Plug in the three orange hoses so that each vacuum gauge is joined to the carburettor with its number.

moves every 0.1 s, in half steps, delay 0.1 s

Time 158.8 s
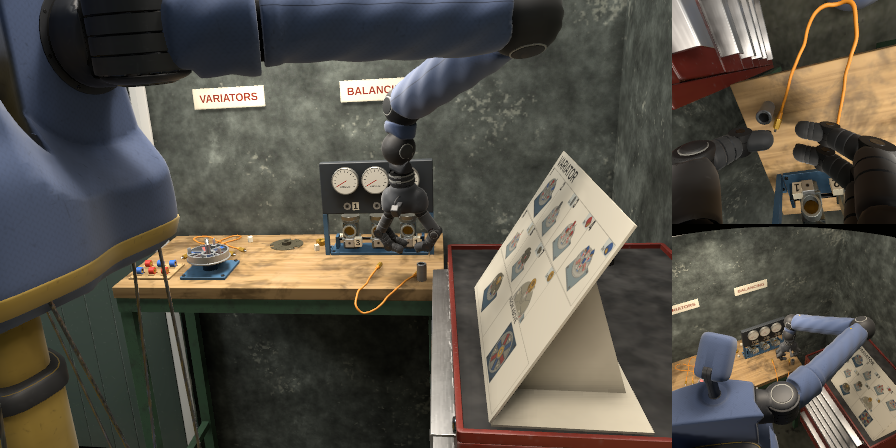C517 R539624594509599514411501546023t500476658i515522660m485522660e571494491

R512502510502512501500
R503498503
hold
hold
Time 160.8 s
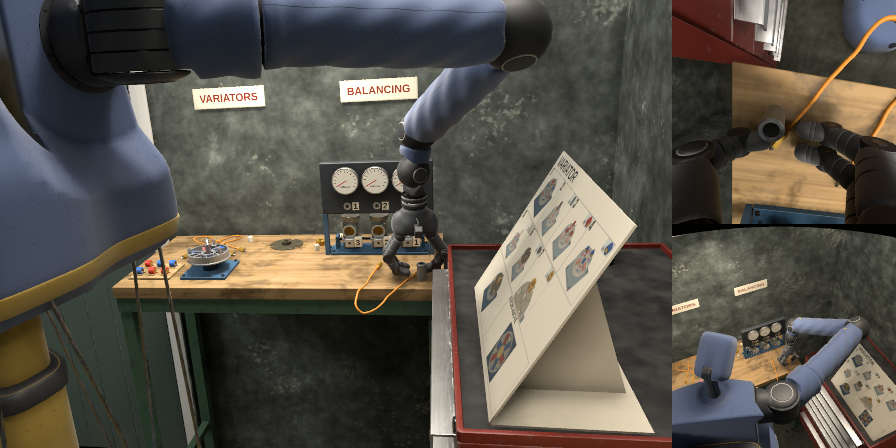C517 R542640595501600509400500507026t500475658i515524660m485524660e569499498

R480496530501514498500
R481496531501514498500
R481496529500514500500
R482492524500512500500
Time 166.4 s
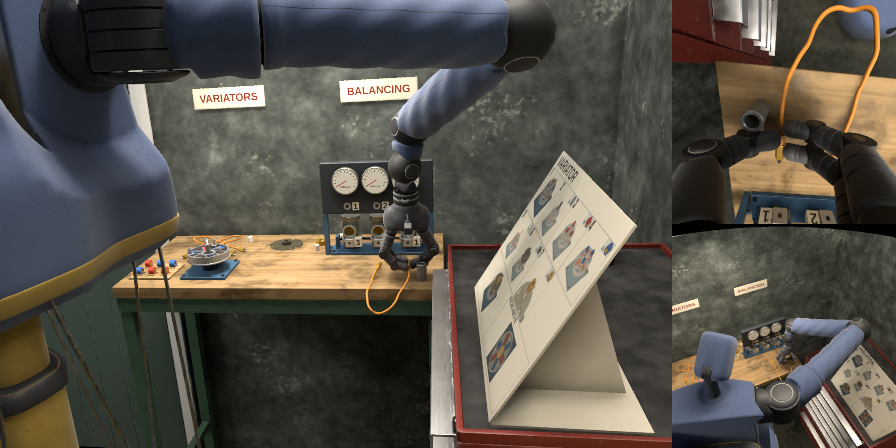C517 R537635596501599514401500513001t500485659i515507660m485509660e570498495

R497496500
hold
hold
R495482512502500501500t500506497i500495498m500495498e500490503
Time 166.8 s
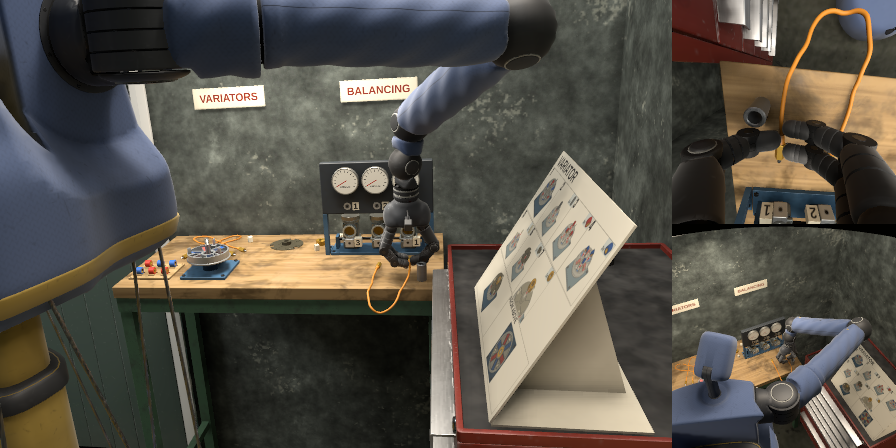C517 R537634596501599513401500513001t500485659i515507660m485509660e570498495

R494468526503502505500t500509495i500493496m500493496
R494468545504502508500t500511494i500491495m500491495
R497480560502502510500
R503500562503502513500t500512493i500491495m500490495
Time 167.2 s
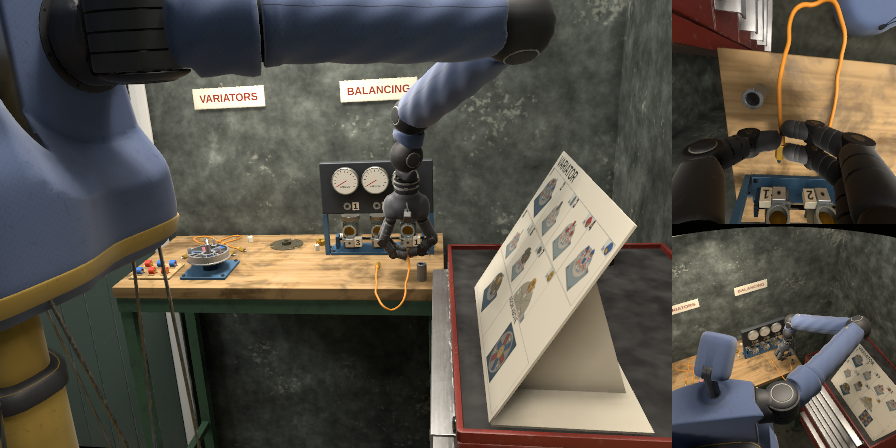C517 R537629602498599515401496514000t500485659i515506660m485509660e569496497

R505518554501500514500
R505520541501500511500t500513492m500489494
R502514528502500507500t500512493e492514522
R501506511502500504500e496506515
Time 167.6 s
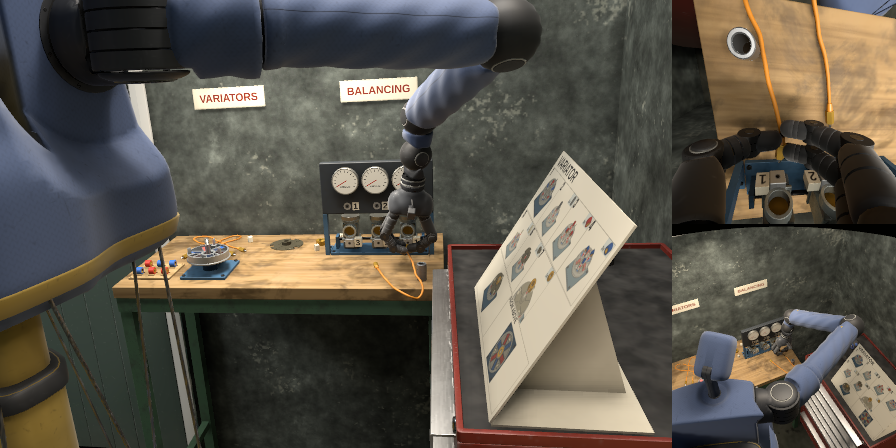C517 R538632615488598516402486514000t500486659i515505660m485509661e567499505

hold
hold
hold
hold
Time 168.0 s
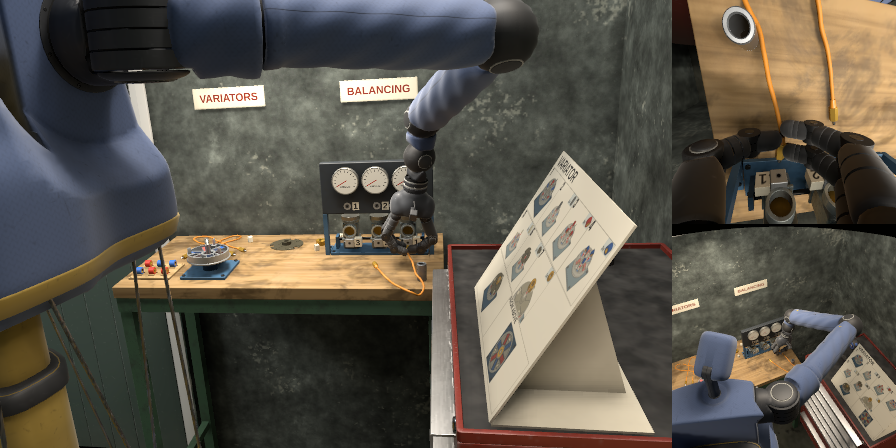C517 R538633616486598516402484514000t500486659i515505660m485509661e566499506

R500496513501498498500
R501494524
R499494526500498500500
R499496520
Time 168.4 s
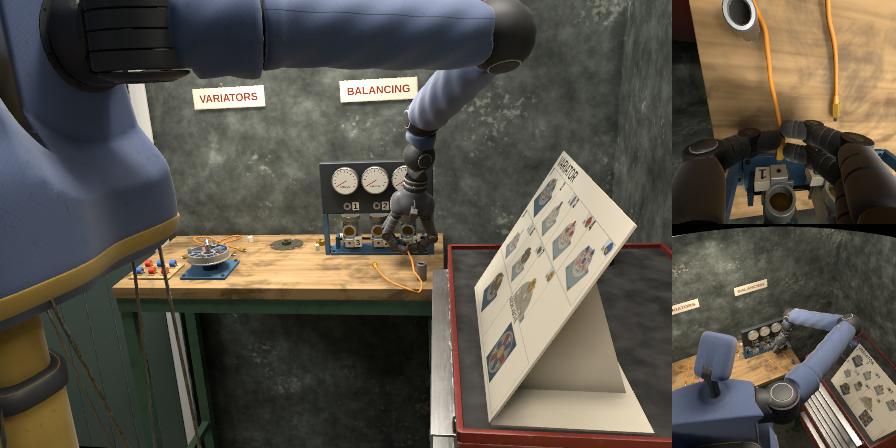C517 R539633619487598517402484513000t500486659i515505660m485509661e566500508

R498498514501498498500
R498500509
R498500509
R499498510
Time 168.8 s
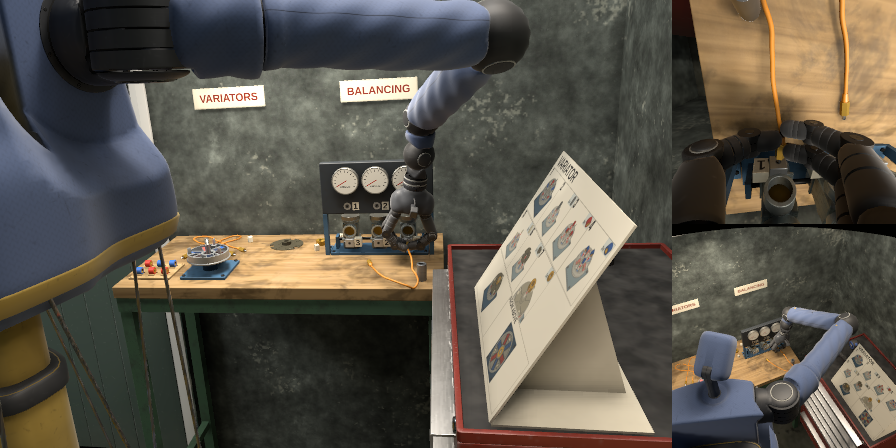C517 R539633623487598517402484512000t500486659i515505660m485509661e565500511

R499496507
Rt500515491i500490493m500487493
Rt500517489i500488492m500485492
Rt500519487i500486491m500483490
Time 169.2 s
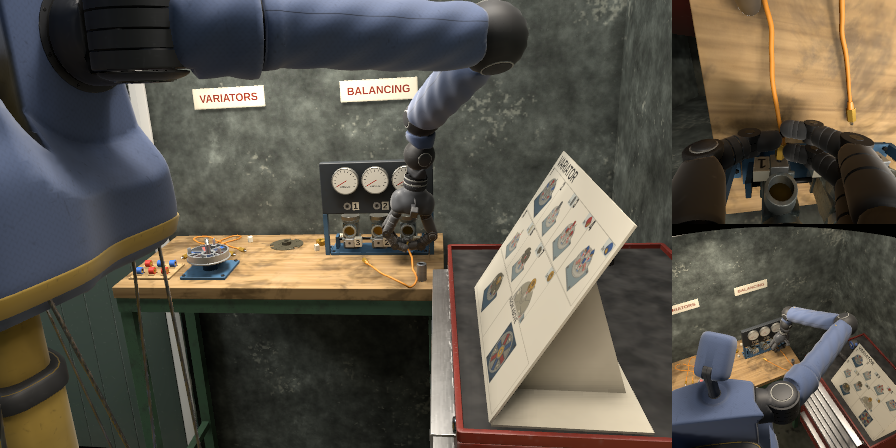C517 R539633624487598517402484512000t500486659i515505660m485510661e564500512

Rt500521485i500484489m500481488
hold
Rt500522485i500484489m500480488
R498496509t500522484i500483488
R500496513t500523483m500479487
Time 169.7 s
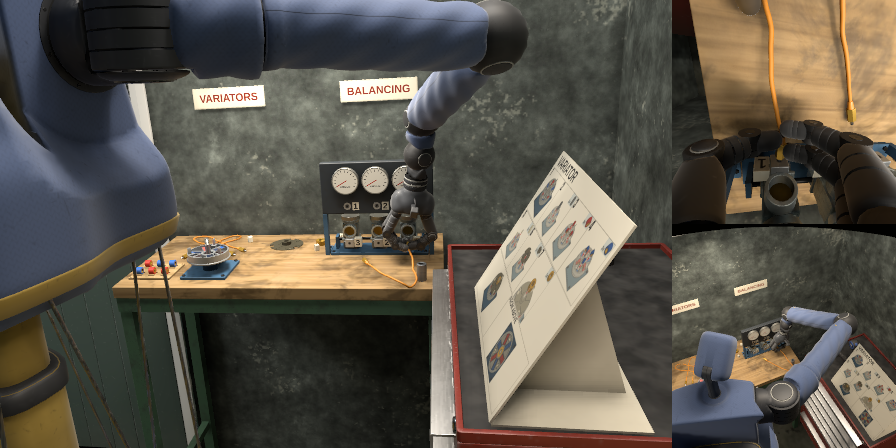C517 R539633624487598517402484512000t500486659i515504660m485510661e564500512

R500494516
R502492520
R502492523t500524482i500482487m500478486
R500494518
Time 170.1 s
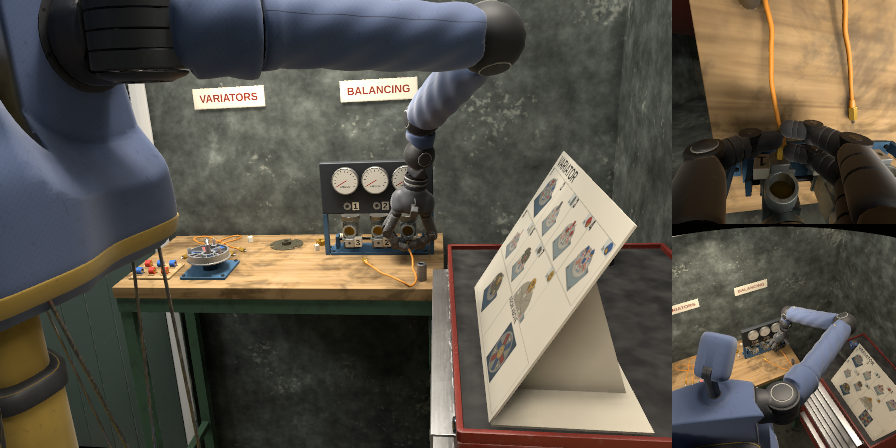C517 R539633625486598517402484512000t500487659i515504660m485510661e563501514

hold
R501494517
hold
hold
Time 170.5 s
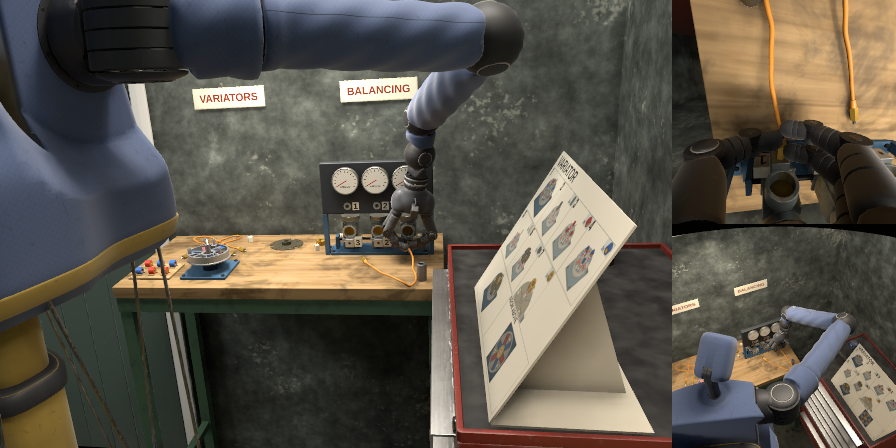C517 R539633625486598516402484512000t500487659i515504660m485510661e563501514

R500496513
R498496509
R497496503
R497496497
R497496497
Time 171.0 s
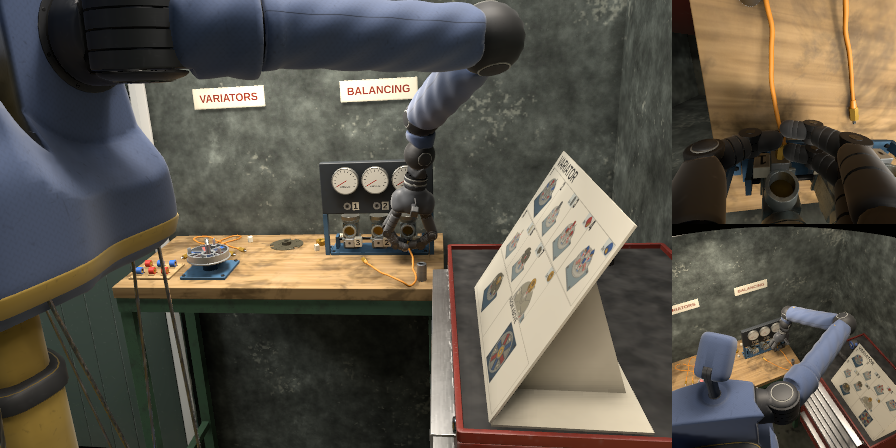C517 R539633625487598517402484512000t500487659i515504660m485510661e564501514

hold
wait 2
R496496502
Rt500517488i500490492m500486491
Rt500502496i500505497m500500496
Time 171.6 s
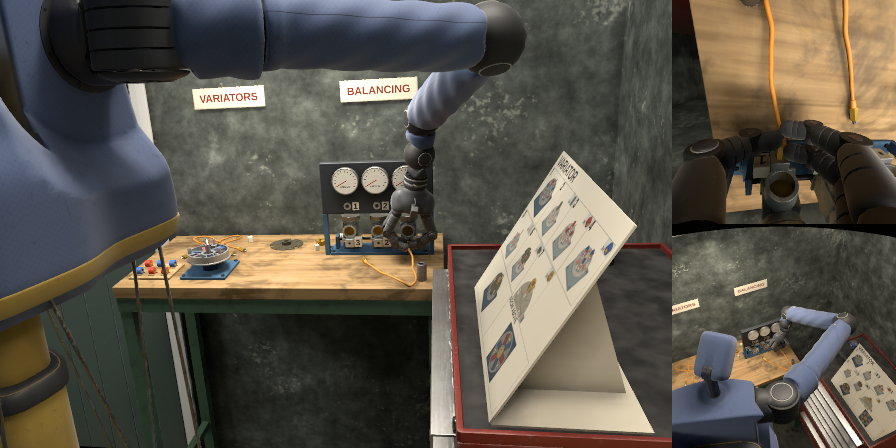C517 R539633625487598517402484512000t500487659i515504660m485510661e564501513

Rt500491501i500516500m500511499
Rt500489501i500517500m500513499
R497496500t500489501i500515501m500512501
Rt500496499i500506501m500505501
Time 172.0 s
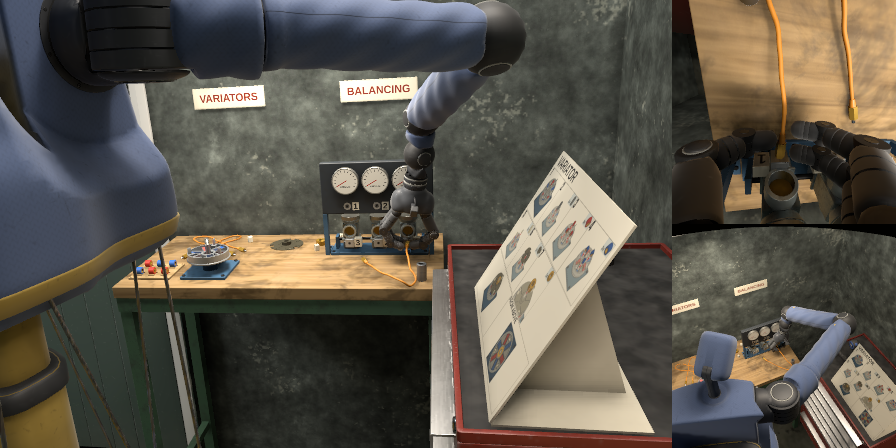C517 R539633626487598517402484512019t500478660i515519660m485520659e564501513

Rt500500499i500501501m500501501
R500494497
R501472493i500499500m500499500
R503452487e507474485
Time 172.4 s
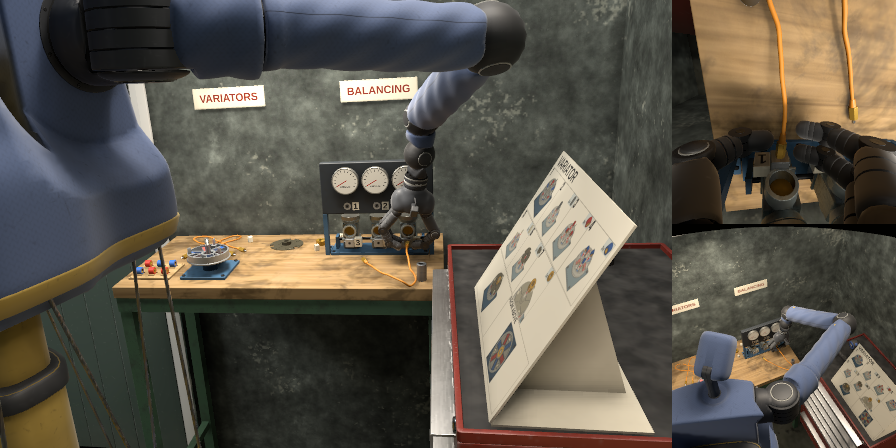C517 R540632625487598517402484512024t500476659i515523661m485522660e564501513

R503446484
R502454488
R500472494
R498490499
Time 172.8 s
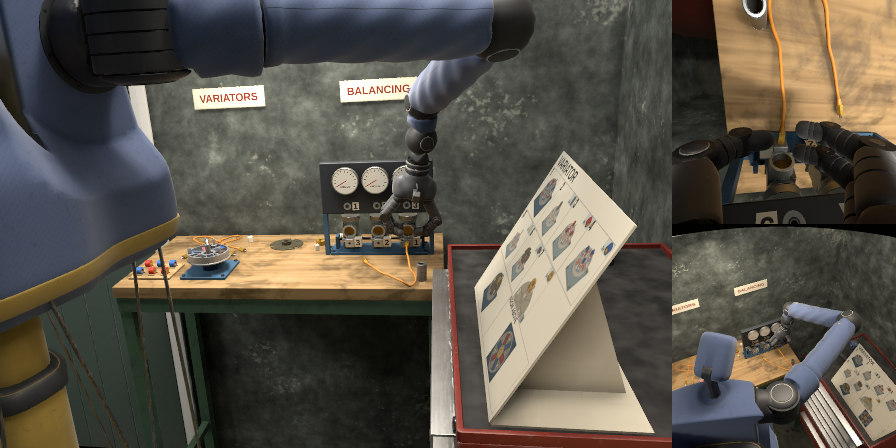C517 R541622623487598517402485512023t500477659i515522661m485522660e566495509

hold
hold
R484480481505498491500
R470464464508492481500
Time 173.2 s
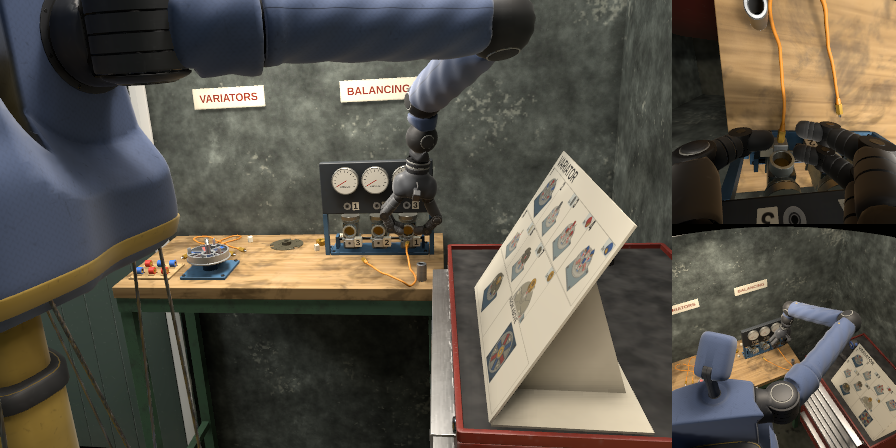C517 R540622622487598517402485512023t500477659i515522661m485522660e566494509

R467460462511484478500
R469464466509476476500
R468468470507474477500e503472487
R465468473505474478500e502474491
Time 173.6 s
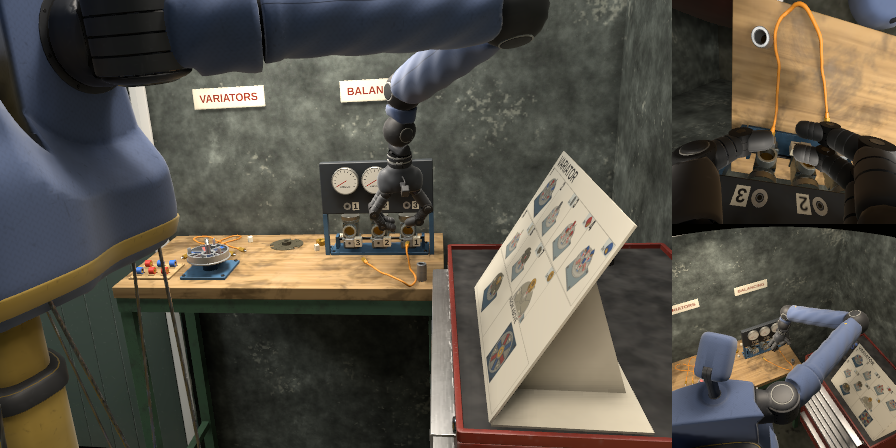C517 R534614614502597524400502497023t500477659i515522660m485522660e568490500

R461470475504472477500
R457470477502472476500
R453472481501472477500
R448474487500470479500
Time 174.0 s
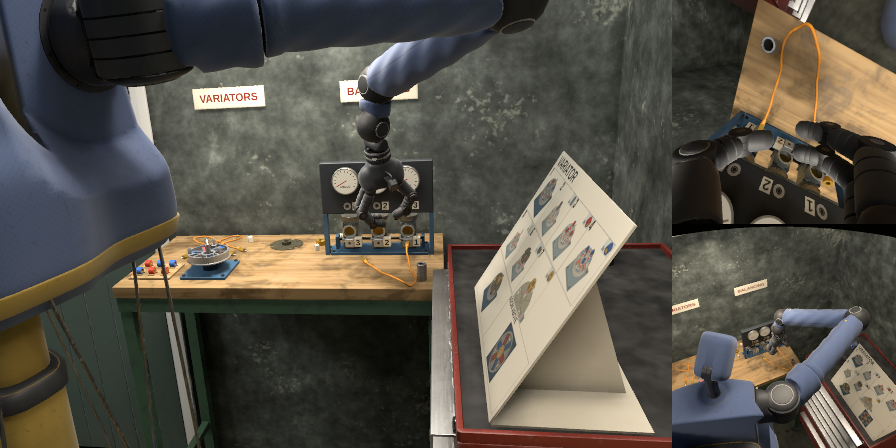C517 R526608609513595529405520477023t500477659i515522660m485522660e568484500

R441478495497468485500
R438482500493468489500e486480538
R438482503494466492500
R436482504494466492500
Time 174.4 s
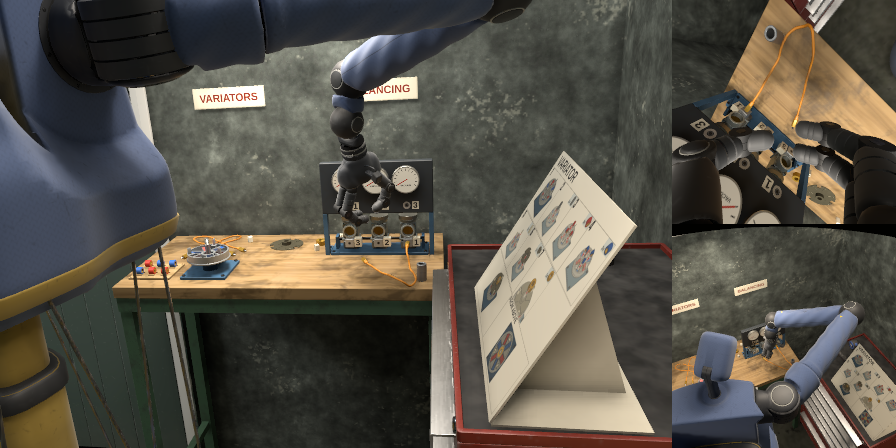C517 R514604608517594531417530454023t500477659i515522660m485522660e566480507

R438482503495466493500
R436482504495464493500
R436482504495466493500e484484534
R436482504496466492500
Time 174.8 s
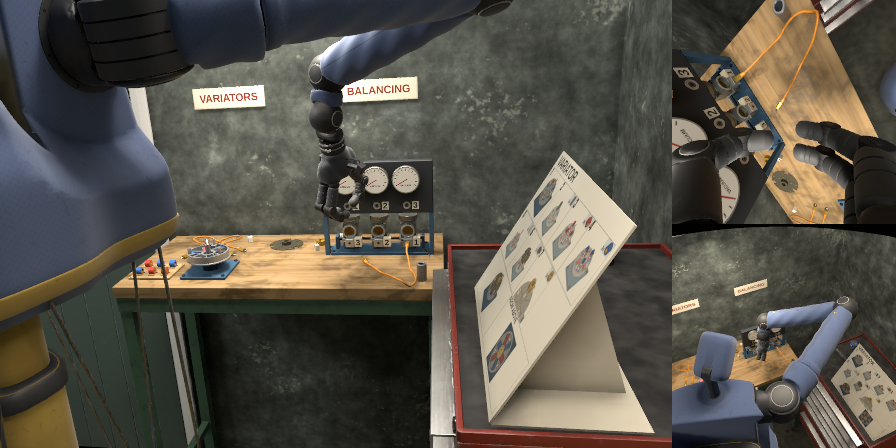C517 R500600609514594531434532432023t500477659i515522660m485522660e562477515

R438482505496464492500
R436484504495464493500
R435484506495466493500
R437484507496466492500e477486540
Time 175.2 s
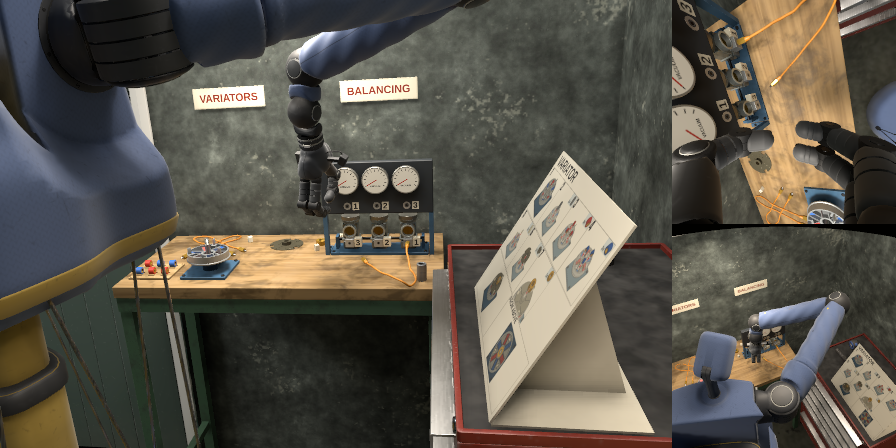C517 R486597611511594532457533416023t500477659i515522660m485522660e558473525

R437486513496464492500e475486542
R437486515498464493500e475490539
R439488519499466492500e475492539
R441490521499466492500e471492541
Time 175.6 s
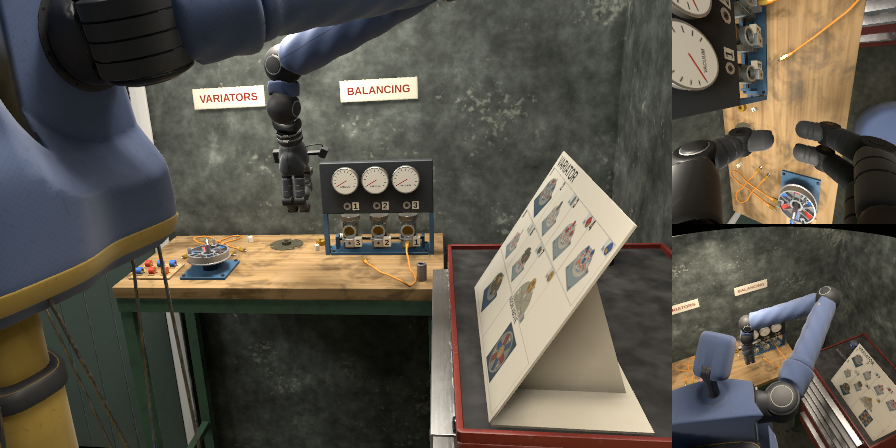C517 R473595614508594532484533407023t500477659i515522660m485522660e551469535

R441490526499466492500
R443492530499466492500
R446494533499464492500
R448496534499464492500
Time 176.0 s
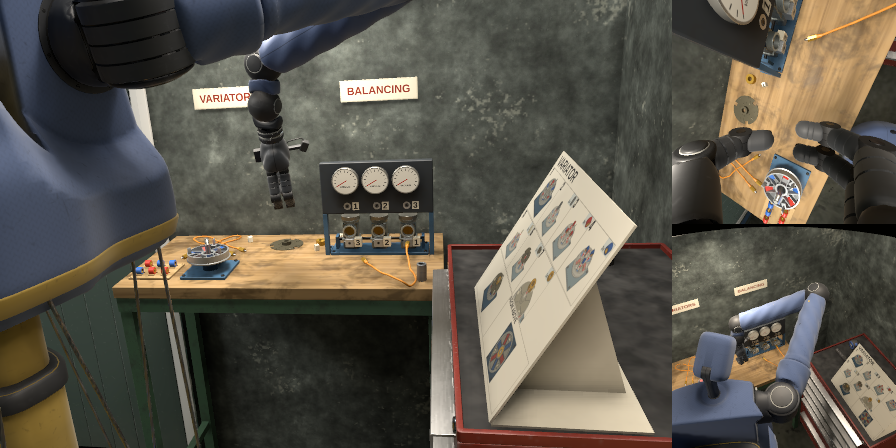C517 R461593620506594533511532406023t500477659i515522660m485522660e543467546

R449498536501466493500
R449498538502466491500e470500535
R449498538502466491500e466496537
R448496540502466491500e465496536
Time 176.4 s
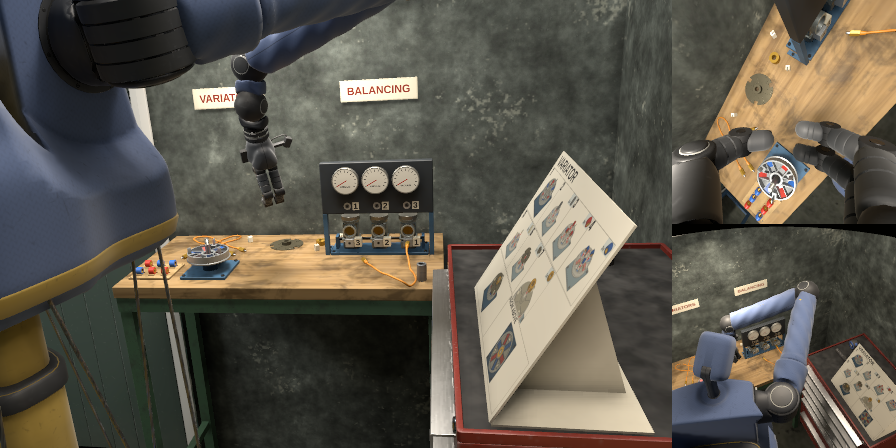C517 R450593629503594535539531413023t500477659i515522660m485522660e535466555

R449498538501464490500
R449496538502464488500
R451496537503466490500
R449498538502466491500
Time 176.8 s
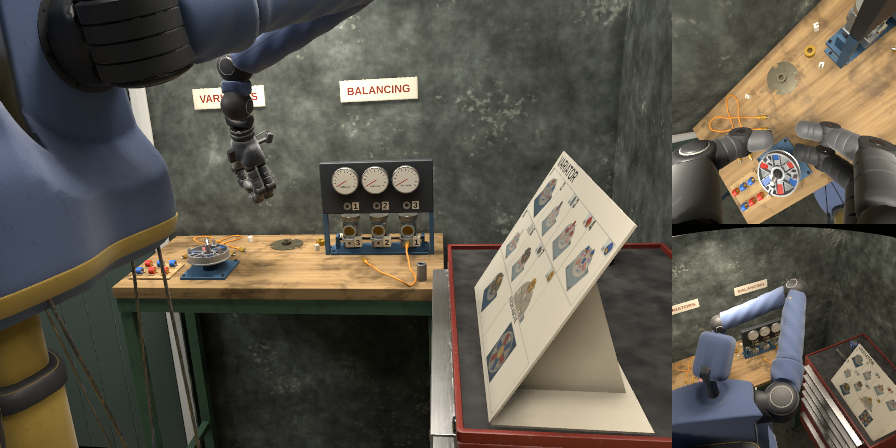C517 R439593638501593536563527427023t500477659i515522660m485522660e526465565

R449498538502466491500
R449498538503466490500e461496530
R449498538503466490500e459494531
R449496538503466490500e461496527
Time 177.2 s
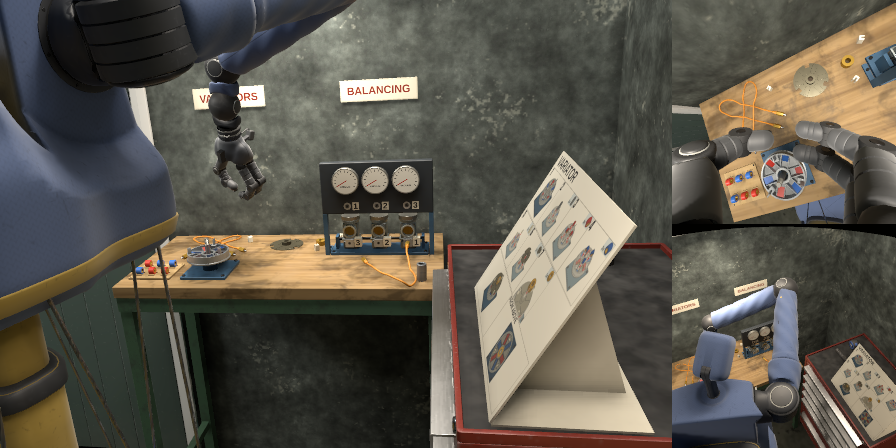C517 R428593647499593537582522447023t500477659i515522660m485522660e517464572

R449496538503466490500e458496528
R452498535503466490500
R459498531505472491500
R468496525504480493500
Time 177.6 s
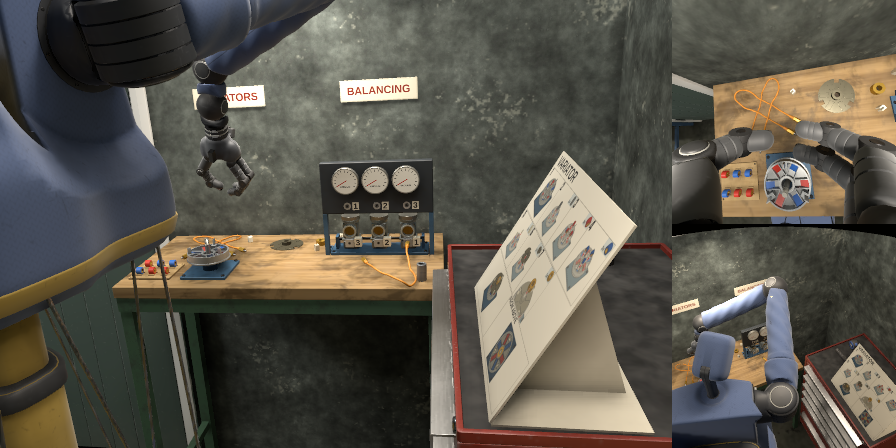C517 R417593655496592538594516470023t500477659i515522660m485522660e506462579

R481496513501488496500
hold
hold
R497510497497490495500
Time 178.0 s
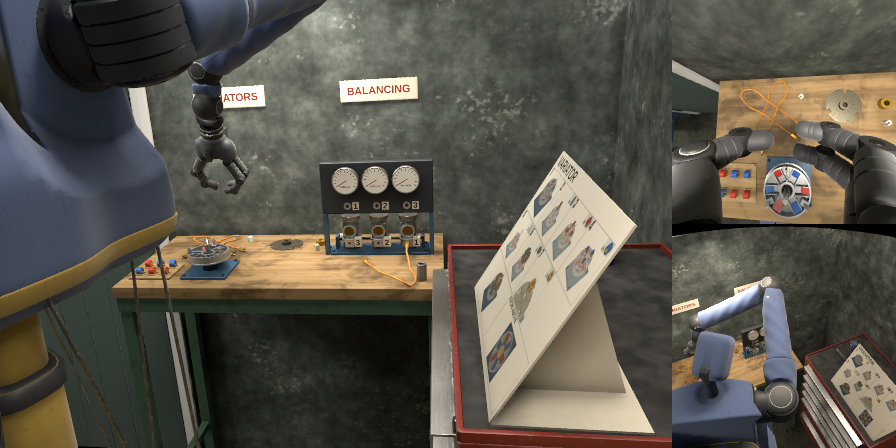C517 R415593658496592538597513478023t500477659i515522660m485522660e502461581

R496522499491478489500
R496530499488474487500
R497532497487472484500
R497532497489470485500
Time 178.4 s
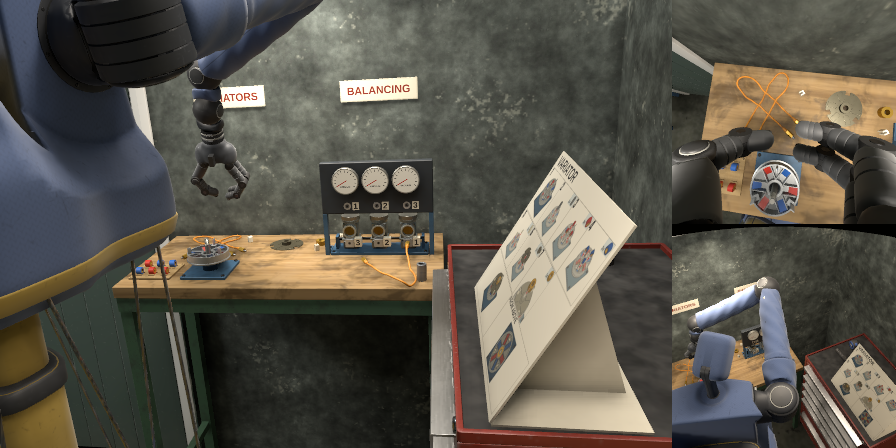C517 R415599658498595531600505493023t500477659i515522660m485522660e498462584

R497532497488470487500
R498532496488468487500
R497532497486468488500
R497532497485470490500
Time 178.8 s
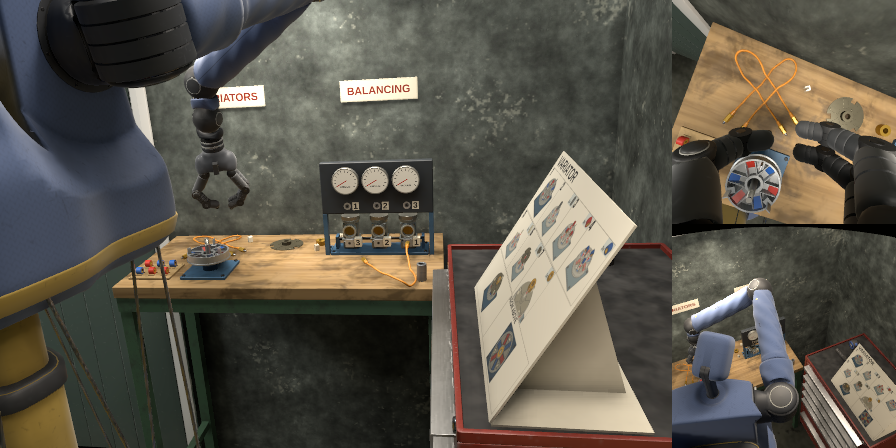C517 R415607657501598522598495518023t500477659i515522660m485522660e490463588

R497530497483470489500
R497530497483470489500
R496530499482472490500
R497532497481472492500
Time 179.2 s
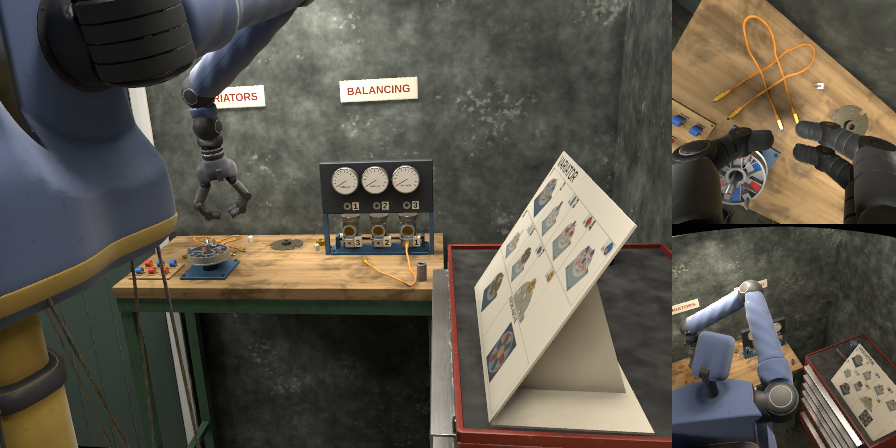C517 R414614657505599510591491541023t500477659i515522660m485522660e481465592

R497530497480470493500
R498532499480472493500
R497532500480476493500e442542522
R497528500480480493500e456552518
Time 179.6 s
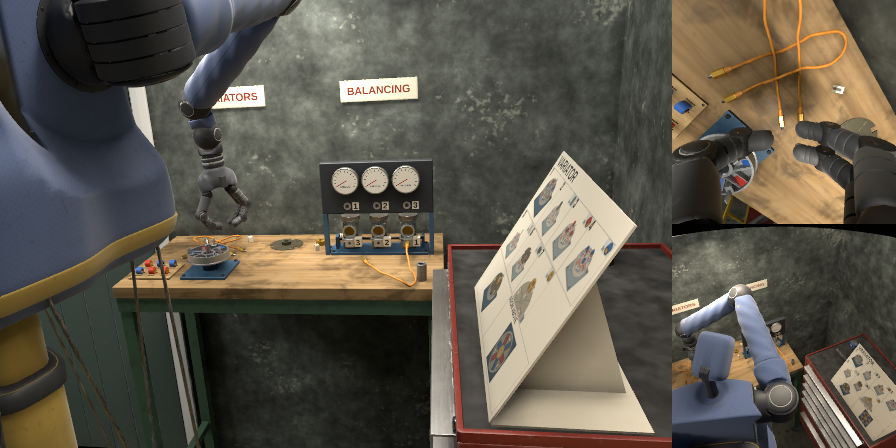C517 R415622656509599496579495561023t500477659i515522660m485522660e469468596

R497522497483484496500
R497510497491492498500
hold
hold
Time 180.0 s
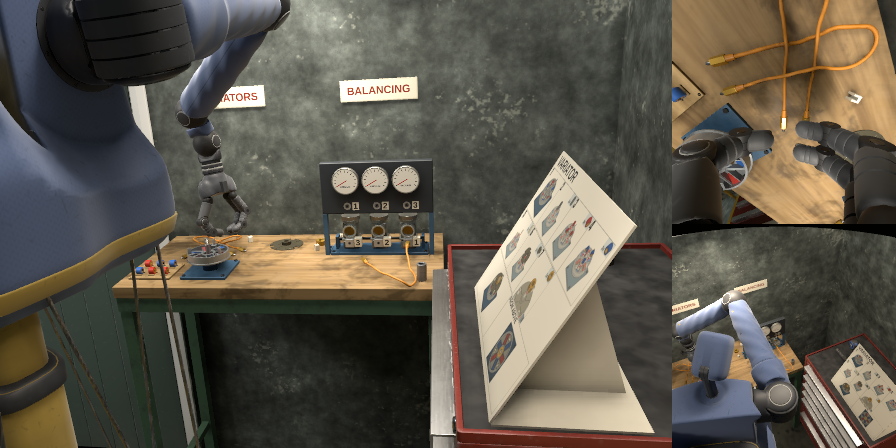C517 R414626656512598486573500568023t500477659i515522660m485522660e461476599

R501498498
hold
R501500498
R503502497
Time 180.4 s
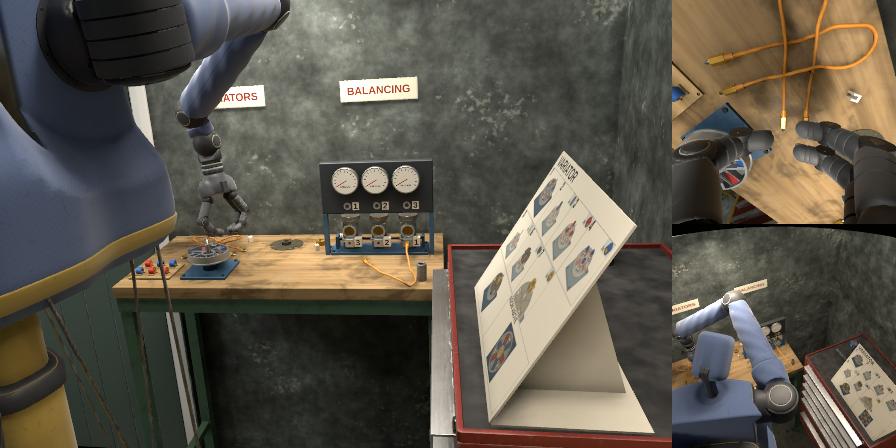C517 R414626656512598487573500568023t500477659i515522660m485522660e461476599

hold
hold
hold
R493516499500498500500
R488534498502496501500
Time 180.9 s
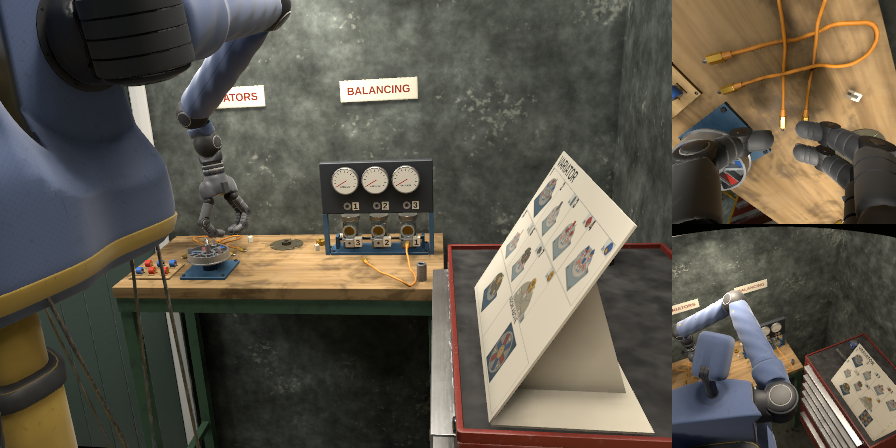C517 R415626656512598487573500568023t500477659i515522660m485522660e462476599

R487542497503494503500
R488540498
R493534496502498501500
R496524499
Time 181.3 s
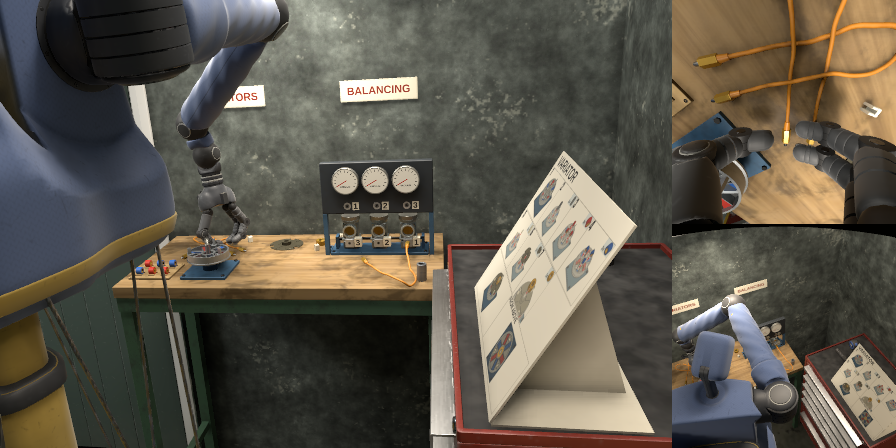C517 R413635656512599488571500570023t500477659i515522660m485522660e460482600

R497520497
R497518497
R498510499
Rt500504500i500496501m500497501
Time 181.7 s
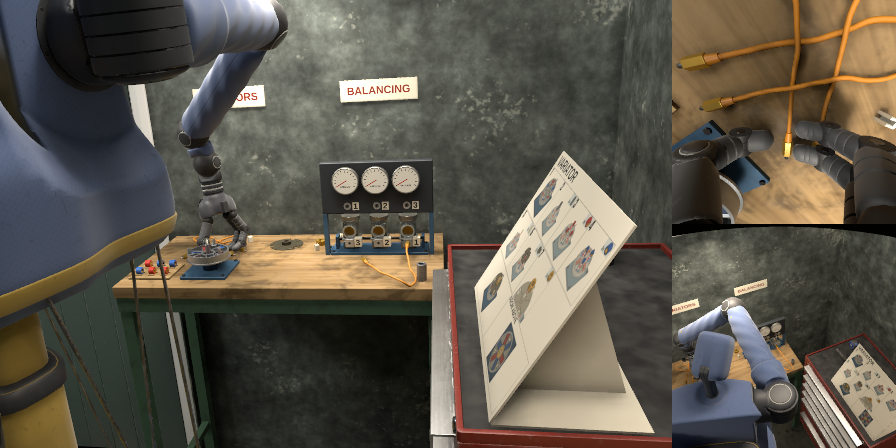C517 R412640656511599489571500571022t500477659i515522660m485521659e459486601

Rt500505500i500496501m500496501
Ri500496501m500496501
Rt500504500i500495501m500496501
Rt500503500i500495500m500496500
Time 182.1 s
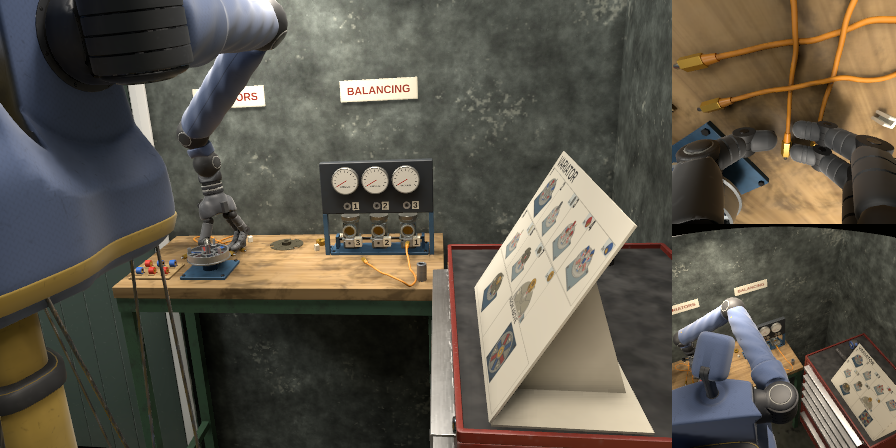C517 R413640656512599489571499571015t500481659i515519660m485518660e459486601

Rt500503500i500495500m500496500
Rt500504500i500495500m500495500
Rt500504500
Rt500504499i500495500m500495500
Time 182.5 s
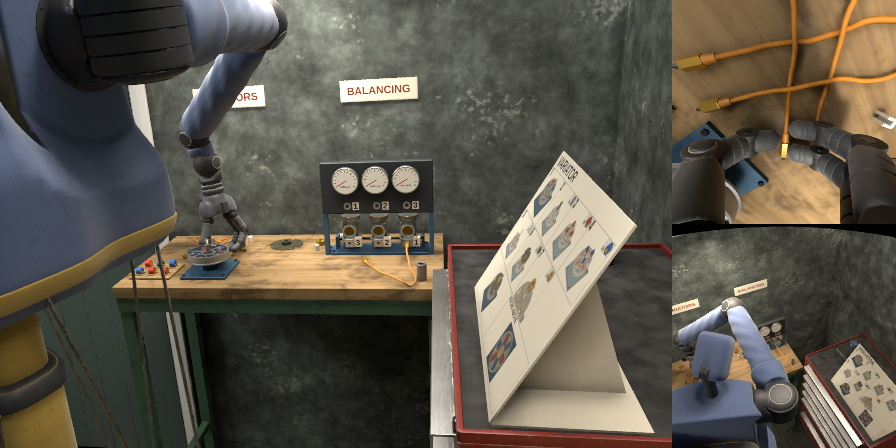C517 R413641656512599489571499571007t500485659i515514660m485515660e459486601

Rt500504500i500495500m500495500
Rt500499500i500495500m500499500
Ri500495500m500500499
Rt500502498i500498499m500498499
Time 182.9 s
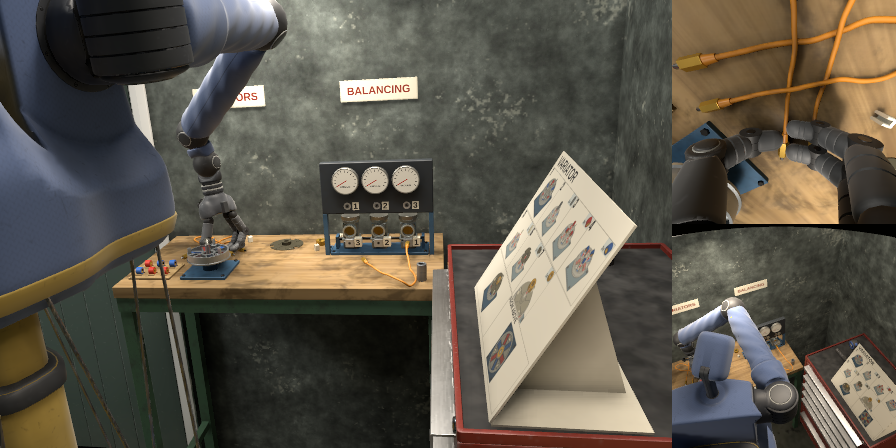C517 R413640656512599489571499571003t500487660i515512660m485513661e459486601

Rt500505498i500498499m500496499
R495504496t500507496i500497498m500495498
R495496496t500506497
R497488497t500505497m500495498
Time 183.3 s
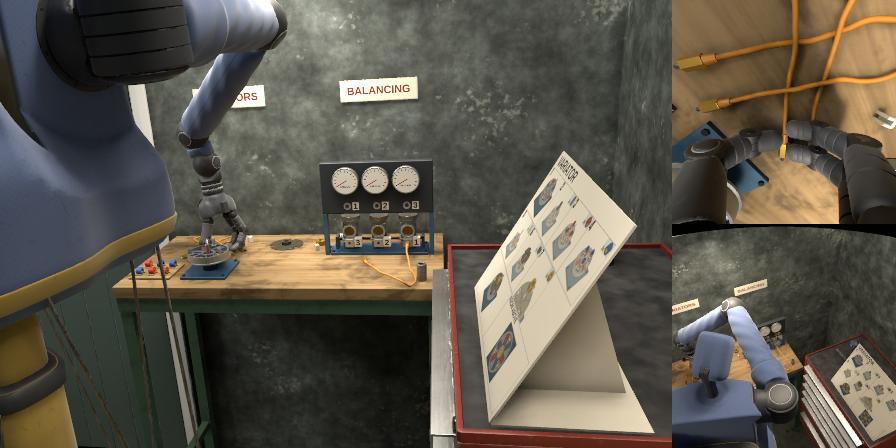C517 R413640656512599489571499571002t500488659i515511660m485513660e459486601

R498480499
R498472499t500503498i500498499m500497499
R498470496t500502498i500499499
R498472496
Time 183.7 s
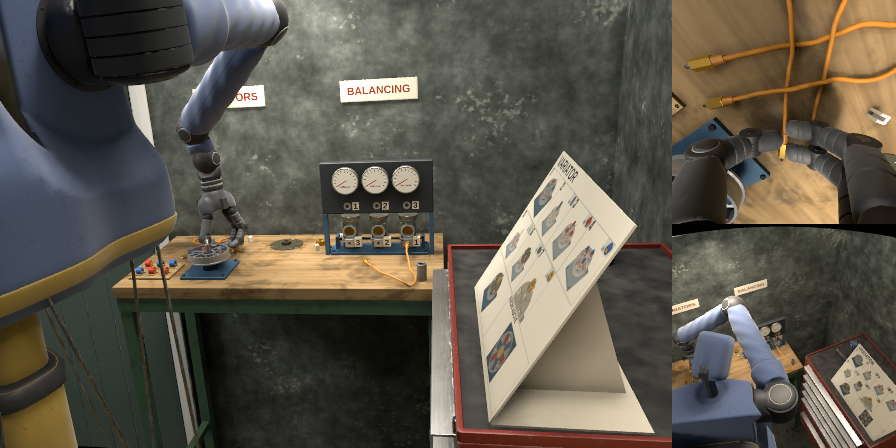C517 R412637656511599489571500571002t500488659i515511660m485513660e460483600

R498482499
R500492500
hold
hold
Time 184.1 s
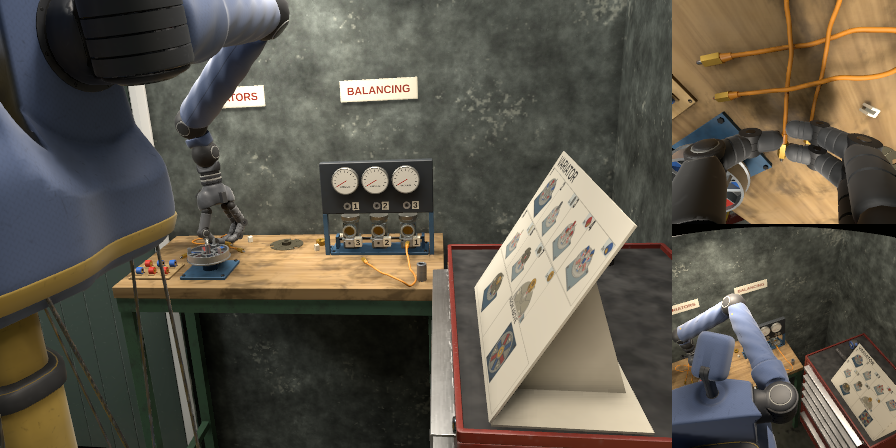C517 R412633655511599489571500571002t500487659i515511660m485513660e460481600

hold
hold
R497496497
hold
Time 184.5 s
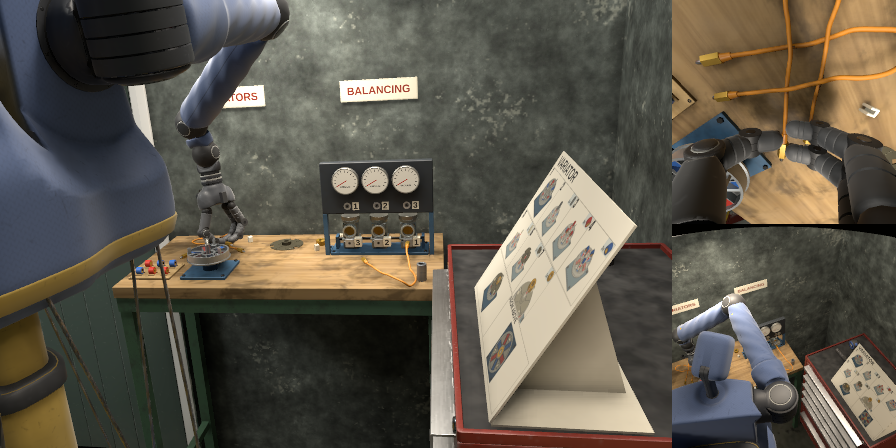C517 R412633656511599488571500571002t500487659i515511660m485513660e460481600

hold
hold
R516480493513498503500t500505497i500496498m500496498
R536460488526498506500t500509495i500493497m500493497
R547448482532502509500t500513492i500490495m500490495
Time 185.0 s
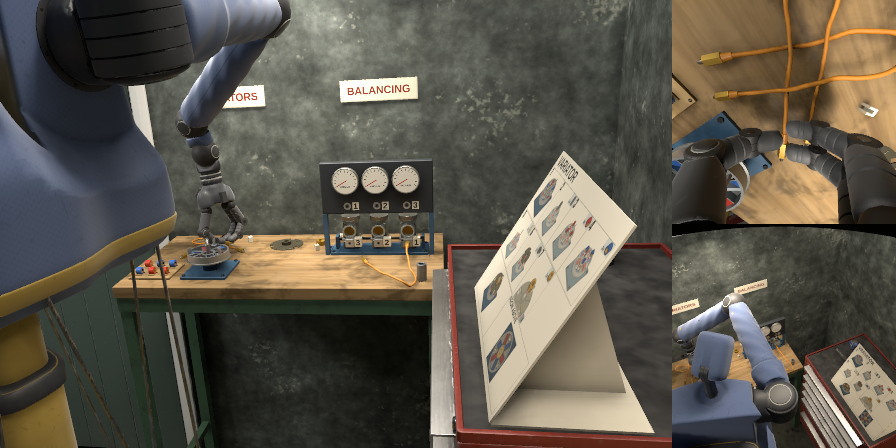C517 R414632655511599492570498571002t500487659i515511660m485513660e464478599

R548450480532506509500i500491495
R538458482526518509500
R526466485521528510500t500511493i500493496
R520472488515532510500
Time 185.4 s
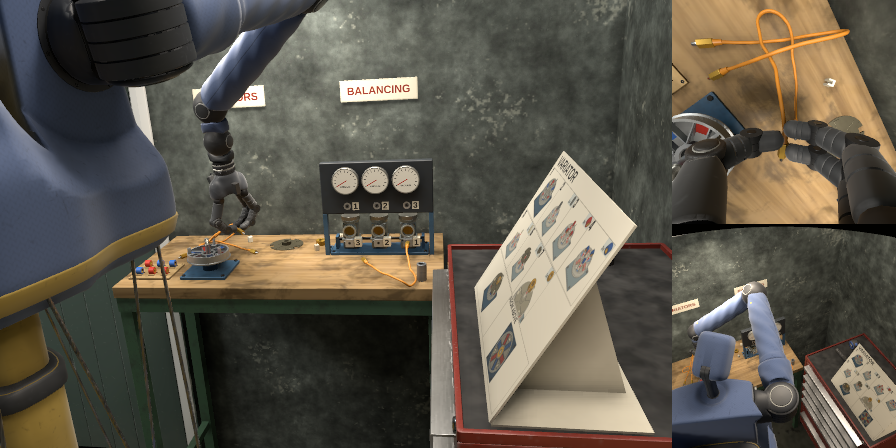C517 R423622652505599515575486565000t500488659i515509659m485513660e487468590

R519474487512532510500
R519474484512532510500
R520472483512532510500
R518472481512534510500
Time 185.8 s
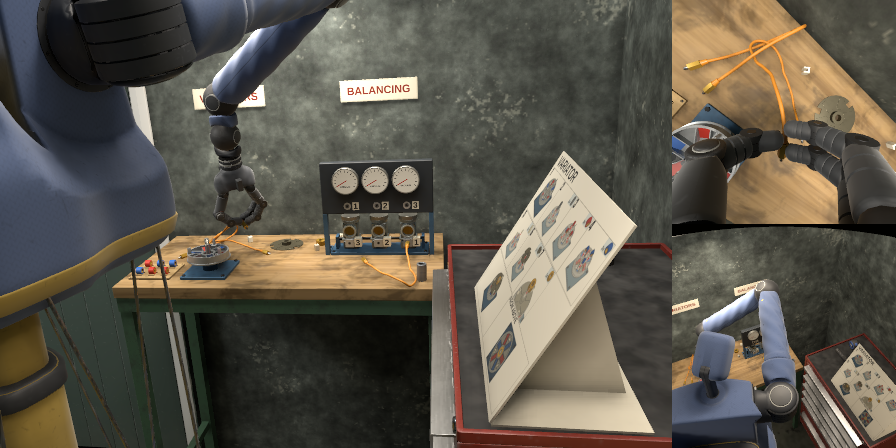C517 R428616650503597525590487542000t500488659i515509660m485513660e500467584

R515472482511534512500t500512493
R515474482510532513500t500514491i500491495m500488495
R517472480510532513500t500516489i500489493m500486493
R517472480508534512500t500513491i500491495m500488495
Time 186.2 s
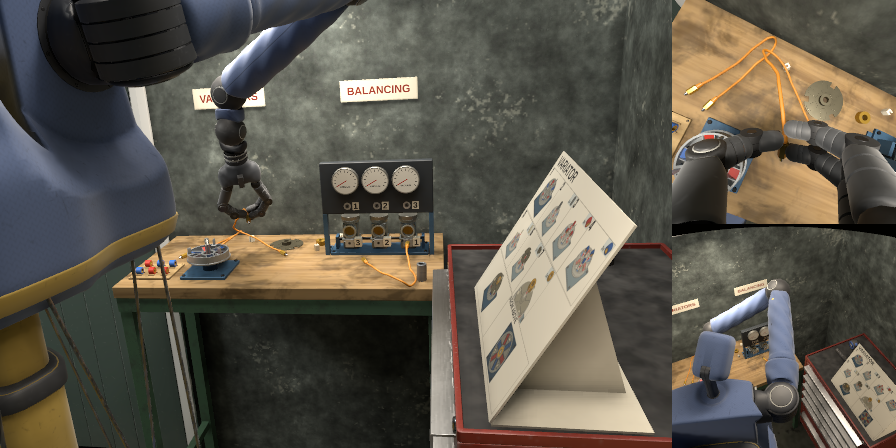C517 R433610646501594533598493517000t500488659i515509660m485513660e511466577

R515472482505534512500t500514490m500487494
R515470482503534513500t500516489i500489493m500486493
R515468482501534511500t500519487i500487492m500484492
R515470482501534511500t500521485i500485491m500482490
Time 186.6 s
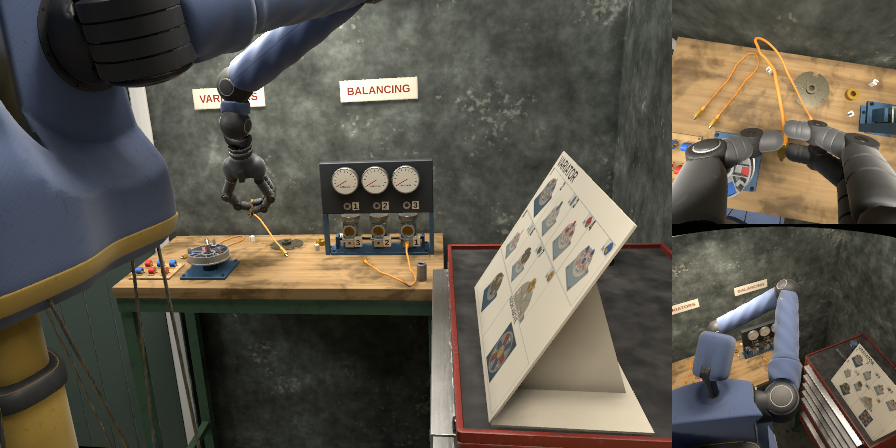C517 R437604642501593537599503490000t500488659i515509660m485513660e519466571

R513470482500534513500t500523482i500484489m500480488e525490477
R513468482500534513500t500524481i500483488m500479487
R513466485498534512500m500478488
R513466485498534512500
